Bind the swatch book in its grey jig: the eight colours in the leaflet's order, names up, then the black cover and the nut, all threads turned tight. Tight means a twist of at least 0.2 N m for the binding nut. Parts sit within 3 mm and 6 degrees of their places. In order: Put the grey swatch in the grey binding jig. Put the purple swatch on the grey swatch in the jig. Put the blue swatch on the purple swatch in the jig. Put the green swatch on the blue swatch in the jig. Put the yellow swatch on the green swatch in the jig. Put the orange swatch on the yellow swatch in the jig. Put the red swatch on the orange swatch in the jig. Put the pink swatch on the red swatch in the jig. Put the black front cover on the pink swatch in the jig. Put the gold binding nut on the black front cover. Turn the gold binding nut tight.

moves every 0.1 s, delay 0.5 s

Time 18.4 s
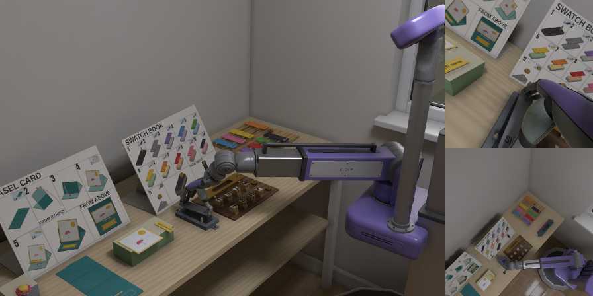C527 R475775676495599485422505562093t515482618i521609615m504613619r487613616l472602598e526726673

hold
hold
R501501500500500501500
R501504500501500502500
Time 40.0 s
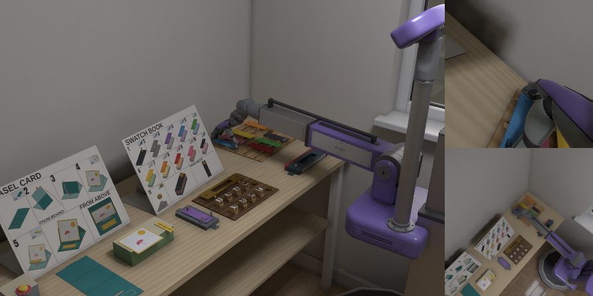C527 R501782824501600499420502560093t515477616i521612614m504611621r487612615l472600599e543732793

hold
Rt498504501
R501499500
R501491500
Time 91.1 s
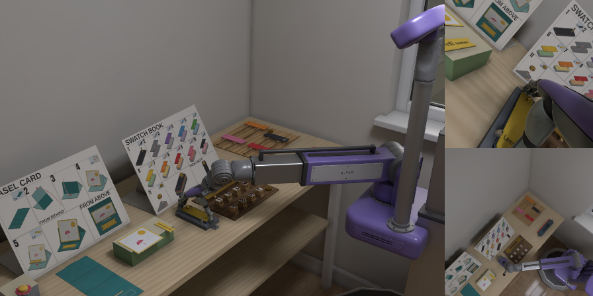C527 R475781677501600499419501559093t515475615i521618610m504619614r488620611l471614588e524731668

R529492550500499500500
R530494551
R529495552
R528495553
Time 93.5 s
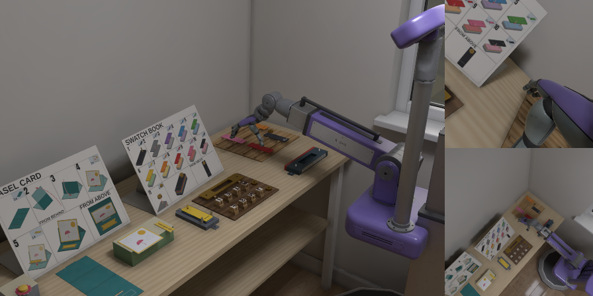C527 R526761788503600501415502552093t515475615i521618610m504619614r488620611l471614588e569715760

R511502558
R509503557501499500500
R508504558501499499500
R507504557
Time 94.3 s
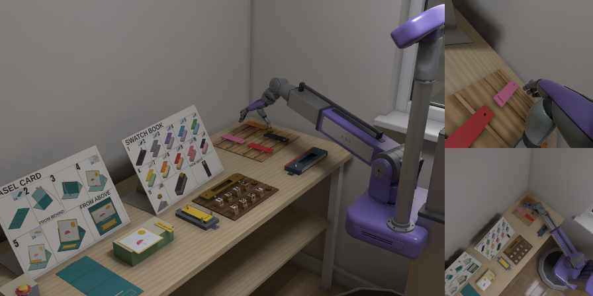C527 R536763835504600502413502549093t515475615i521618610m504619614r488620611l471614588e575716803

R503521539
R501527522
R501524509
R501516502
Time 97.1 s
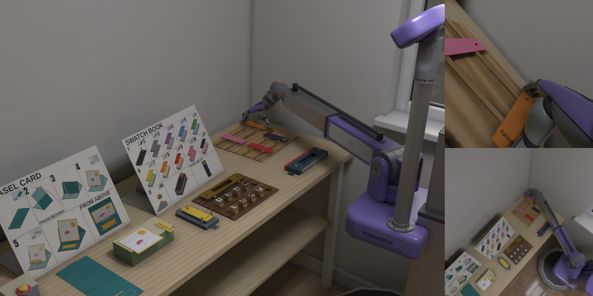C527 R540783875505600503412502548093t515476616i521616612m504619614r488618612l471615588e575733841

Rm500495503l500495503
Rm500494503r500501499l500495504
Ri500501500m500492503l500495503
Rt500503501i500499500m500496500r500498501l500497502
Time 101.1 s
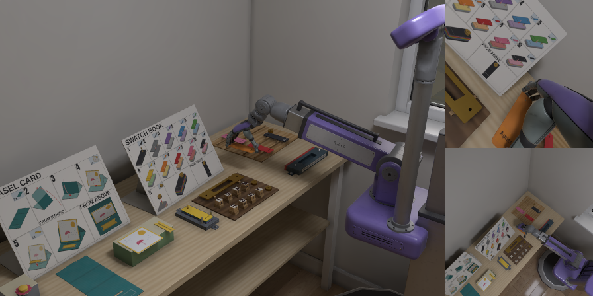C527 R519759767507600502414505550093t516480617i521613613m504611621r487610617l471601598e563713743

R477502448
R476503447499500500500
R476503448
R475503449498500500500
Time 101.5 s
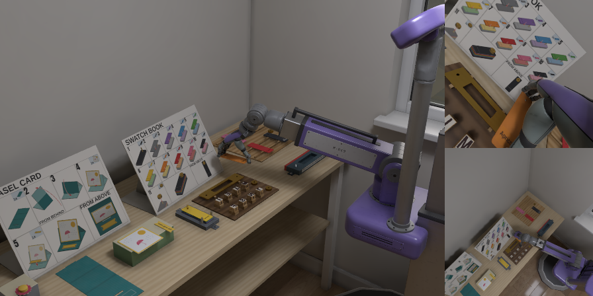C527 R509760742508600501414507551093t516480617i522613614m505611621r488609618l471601598e555713725

R475503449
R474503450
R473504450499500500500
R473504450
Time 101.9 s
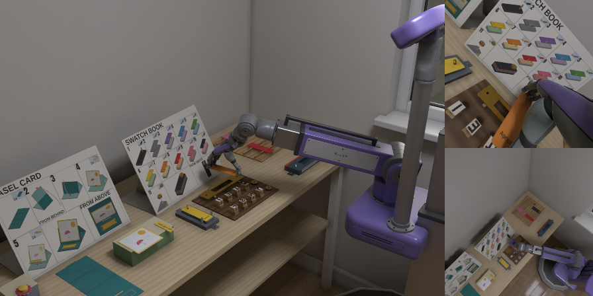C527 R499761720509600500415508551093t516480617i522613614m505611621r488609618l471601598e546714708

R473505452
R477507458
R482510468
R490512482
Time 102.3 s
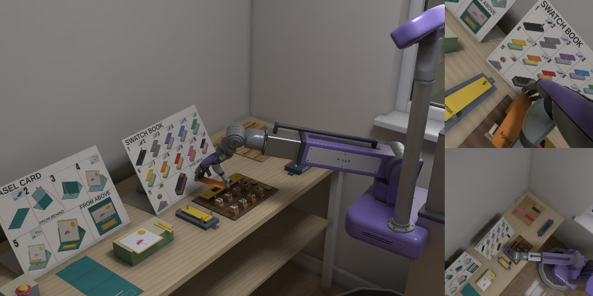C527 R488763699509600499415509551093t516480617i522613614m505611621r488609618l471601598e535715691

R497511494
R501506500
hold
hold
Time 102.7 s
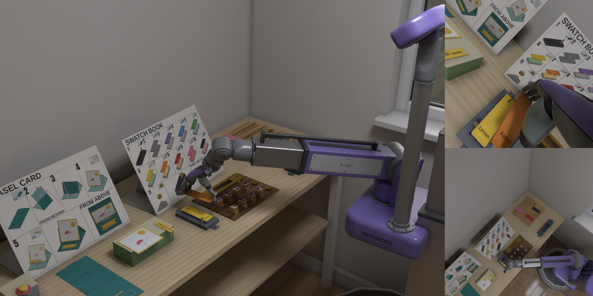C527 R478765682510600499415509552093t516480617i522613614m505611621r488609618l471601598e524716675

R501499501500501500500
hold
hold
R500506500501500500500
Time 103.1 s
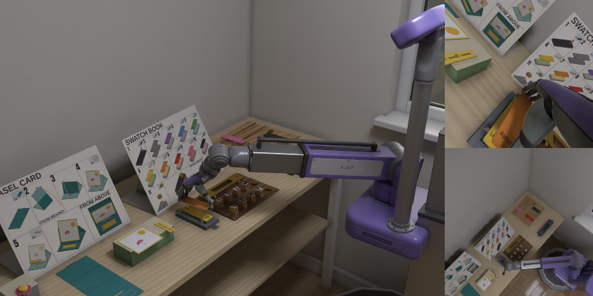C527 R475770678510600498415509551093t516480617i522613614m505611621r488609618l471601598e521720671

R500512500
R501512501501500501500
R501508501
R501506500
R501506500
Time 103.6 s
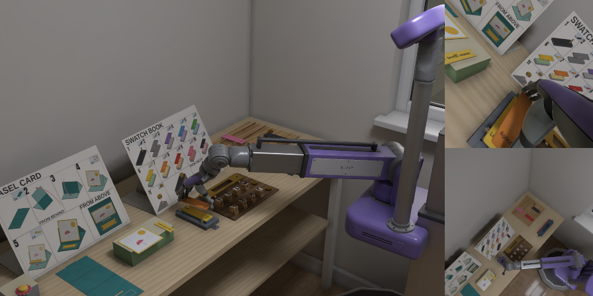C527 R475770678510600498415509552093t516480617i522613614m505611621r488609618l471601598e521720671

R501504501
R501502501
R501500500
hold
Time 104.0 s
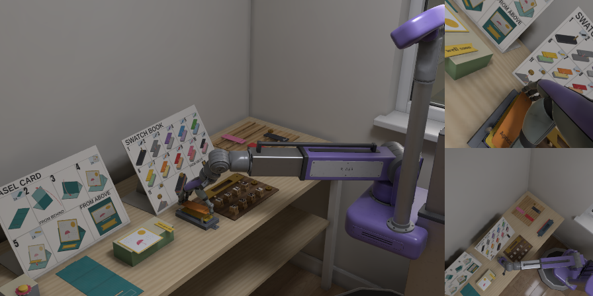C527 R475775678509600500415508552093t516480617i522613614m505611621r488609618l471601598e521724671

hold
hold
hold
R501499501
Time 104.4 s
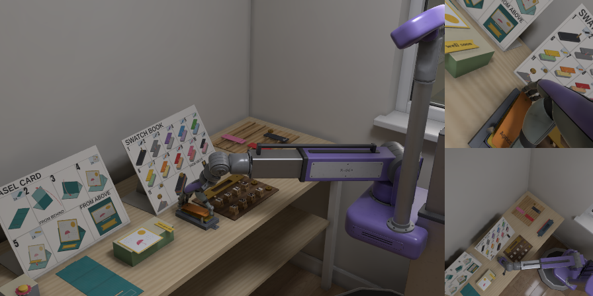C527 R475777678509600500415508552093t516480617i521613614m504611621r488609618l471601598e521726671

R501500502
Rt497502500i501496501m499494501r501497501
R501499501
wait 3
R501502500502500501500
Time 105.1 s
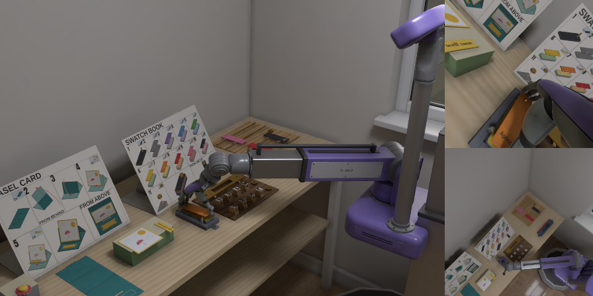C527 R475777678509600500415508552093t516480617i521613614m504611621r488609618l471601598e522726671

R501505500503499503500
R501506500504499505500
R502506500503500505500t497502501i500497502m500496502r500497501
Rt499501500i500499500m500499500r500499500
Rt500500499i500500499m500500499r501500500
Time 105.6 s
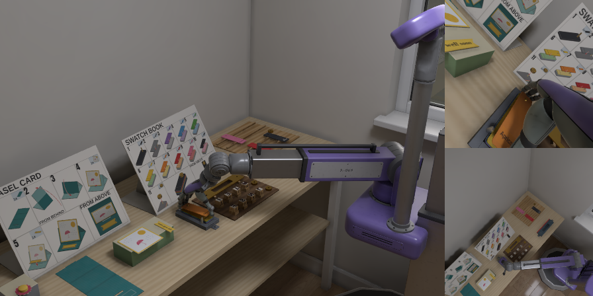C527 R475777678509600500415508552093t515480617i522613613m504611621r488609618l471601598e522726671

Rt499500499i500501499m500500499r500501500l500501499
Rt500499499m500501499r500501499l500502499
Rt500498499i500501499r500501499
Rt500496499i500503498m500503498r500503498l500503498
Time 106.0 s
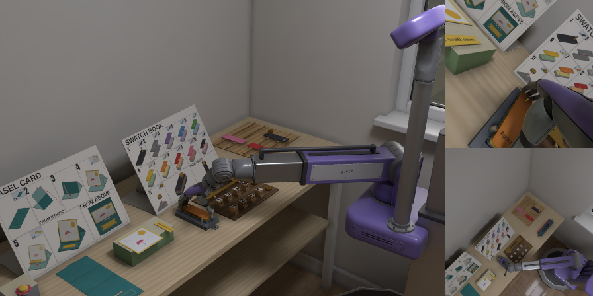C527 R475780678503600505415500552093t515480617i522613613m504611621r488609617l471601598e524730669

Rt500495498i500505496m500505496r500506496l500505496
Rt500498499i499504497m500506495r500506495l500508494
Ri499502499r500506496l501506495
Ri499499501l500505495
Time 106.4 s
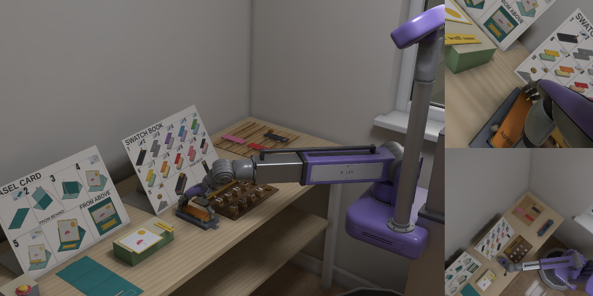C527 R475780678503600505415500552093t515479616i522615612m504613619r488611617l471603598e525731669

Ri500498502l500504497
hold
hold
R501491501
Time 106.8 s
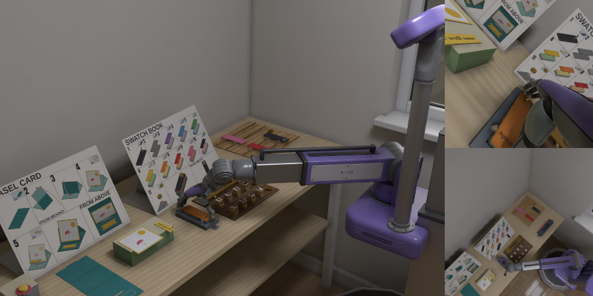C527 R475780678503600505415500552093t516477616i522619608m504618615r488617612l471610593e525731669

R501480502
R505468510
R511462521
R518470536
R523482546
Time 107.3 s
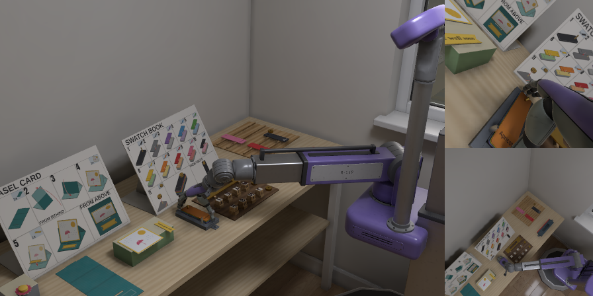C527 R475780678503600505415500552093t516477616i521618610m504619614r488620611l471614588e525731669

R526491551
R527493552501501500500
R526494552
R526494552
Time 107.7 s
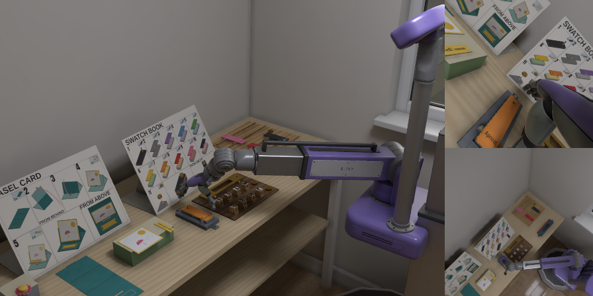C527 R477771681503600505415500552093t516477616i521618610m504619614r488620611l471614588e527721672

R526494552500501499500
R526495553
R525496553500501500500
R525496553500501500500
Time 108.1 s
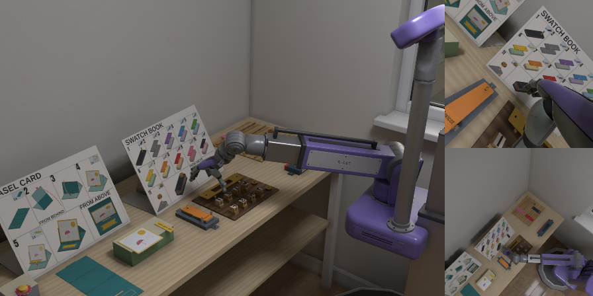C527 R487764701503600504415500552093t516477616i521618610m504619614r488620611l471614588e537717689

R526497553
R526498553500501499500
R526498553
R525499553501501500500
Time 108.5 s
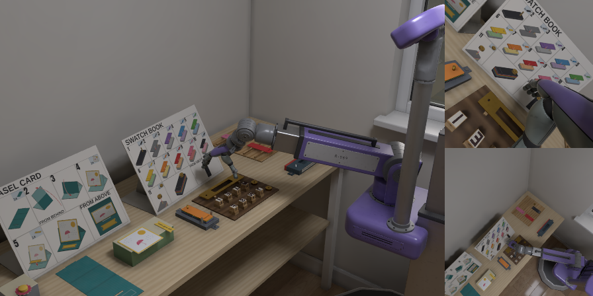C527 R498762723503600504415501553093t516477616i521618610m504619614r488620611l471614588e546716706

R525500553501502500500
R525501553
R525502552
R525502553500501500500
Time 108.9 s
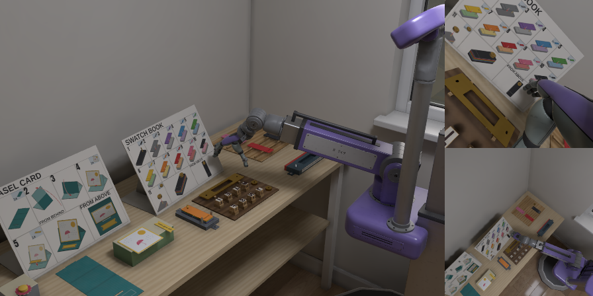C527 R508761744504600503416501554093t516477616i521618610m504619614r488620611l471614588e555715723

R524503553
R524504553500501499500
R524506552
R524507552
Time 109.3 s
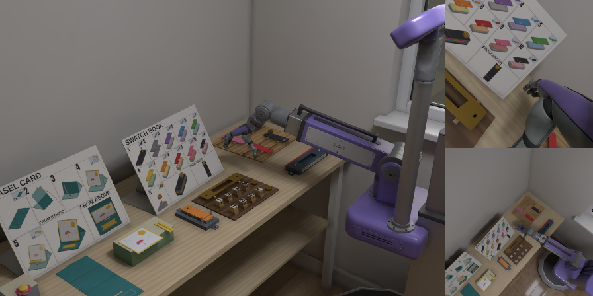C527 R518761766504600503417501555093t516477616i521618610m504619614r488620611l471614588e563715740

R524510552501501500500
R522514548
R516523534
R509529520
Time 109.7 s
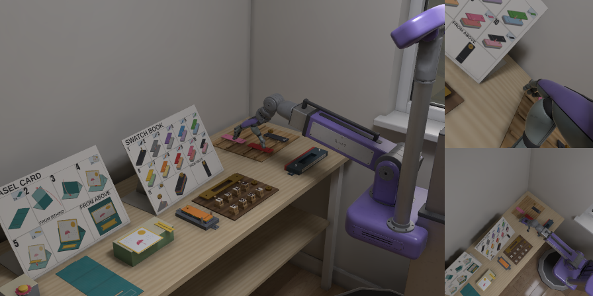C527 R528763787504600503417502556093t516477616i521618610m504619614r488620611l471614588e571716758

R504525508
R502516503
R501507500
hold
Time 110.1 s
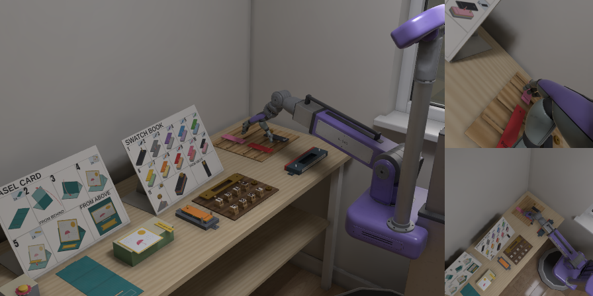C527 R538767808504600503417502556093t516477616i521618610m504619614r488620611l471614588e577720775

hold
hold
hold
R501500499
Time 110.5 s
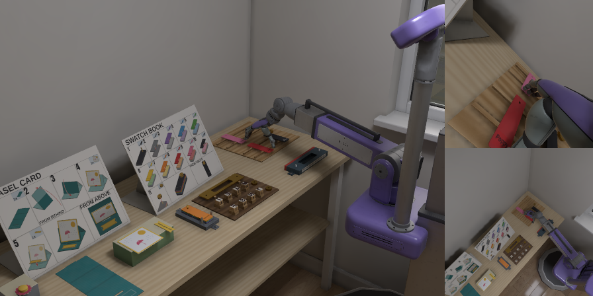C527 R540777813505600503418502557093t516477616i521618610m504619614r488620611l471614588e579728780

hold
R500500499
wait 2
R501499500
hold
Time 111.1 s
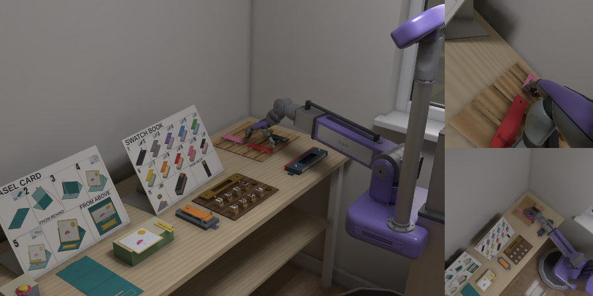C527 R540778813505600503418502557093t516477616i521618610m504619614r488620611l471614588e579729780

R500504500
R500509500
R500512500
R500512500
R500508500
hold
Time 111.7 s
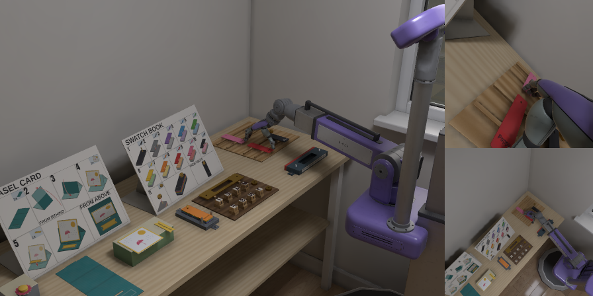C527 R540778813505600503418502557093t516477616i521618610m504619614r488620611l471614588e579729779

hold
Rt499502501i500498501m500499501r500497502l500498502
Rt499505502i500495503m500495503r500493504l500495504
Rm500495503l500495504
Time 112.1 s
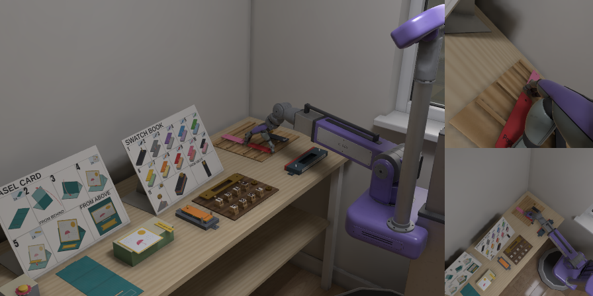C527 R540783813505600503418502557093t516477616i521618610m504619614r488620611l471614588e579732780

Ri500496503m500495504r499495503l500495504
Rt500498499i500502499m500496503r499496503l500495504
Rt500497499m500496503l500495504
Rm500494503r500501499l500495503
Rm500494503l500495503
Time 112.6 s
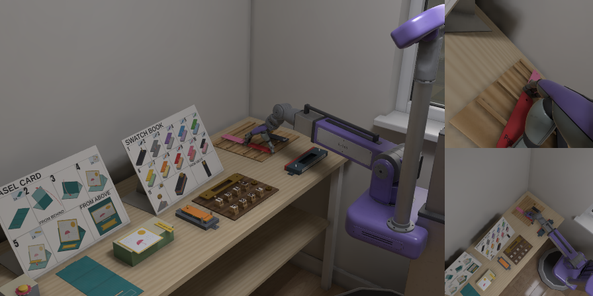C527 R540783813505600503418502557093t515479616i521615611m504618615r488617613l471612591e579733780

Rm500493503
Rm500492503
Rm500491503r500501500
hold
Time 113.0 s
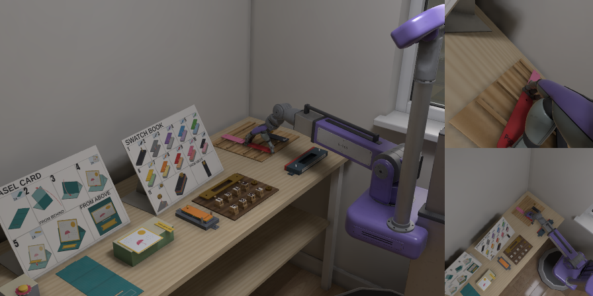C527 R540783813505600503418502557093t515478616i521615612m504613619r487612616l471605596e579733780

Rm500490502
hold
Ri500499500m500496501r500498501l500504498
Rt500505502i500497501m501495501
Rt500506502r500498501l500502499
Rm500494502l501499501
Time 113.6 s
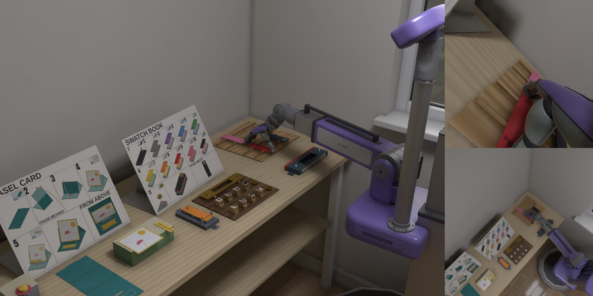C527 R540783813504600504418501557093t515477616i521616611m504611621r487614615l471600599e579733779

Ri500498501m500493502
Rr500499500
Rl500499501
Rt498502500m501492502
R501496500r500501500
R501487500
